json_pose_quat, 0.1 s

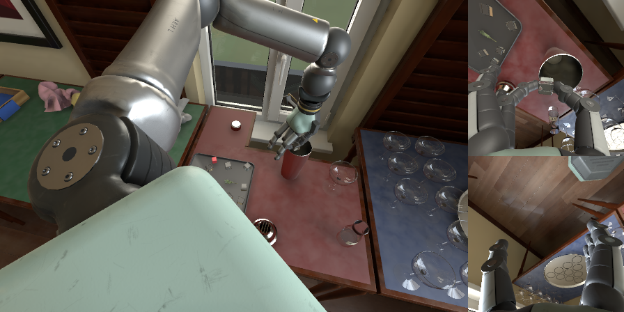R 425 -541 1082, 0 0 -100, 0 100 0, 126, tips 0 -75 145, 23 74 147, 0 74 147, -23 74 147. L 530 289 944, -1 0 -100, 96 -26 -1, 19, tips 0 19 144, 23 -78 144, 0 -18 146, -23 -78 144. Base. Head 52 53. Camera 101 57 1480, 37 47 -80, 79 -62 0
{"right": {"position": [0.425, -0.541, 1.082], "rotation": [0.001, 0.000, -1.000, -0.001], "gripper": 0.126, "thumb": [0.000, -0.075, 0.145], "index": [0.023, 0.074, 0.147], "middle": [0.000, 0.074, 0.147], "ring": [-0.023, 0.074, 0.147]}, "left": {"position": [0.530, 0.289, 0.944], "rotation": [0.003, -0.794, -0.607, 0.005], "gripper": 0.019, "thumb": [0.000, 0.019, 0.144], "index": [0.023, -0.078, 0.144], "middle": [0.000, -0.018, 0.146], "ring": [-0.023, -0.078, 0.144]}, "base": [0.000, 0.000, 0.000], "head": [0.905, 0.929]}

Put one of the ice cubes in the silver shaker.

{"right": {"position": [0.424, -0.541, 1.082], "rotation": [0.000, 0.000, -1.000, -0.001]}, "left": {"position": [0.552, 0.285, 0.935], "rotation": [0.000, -0.794, -0.607, 0.002], "gripper": 0.005, "thumb": [0.000, 0.012, 0.142], "index": [0.023, -0.079, 0.144], "middle": [0.000, -0.006, 0.142], "ring": [-0.023, -0.079, 0.144]}}
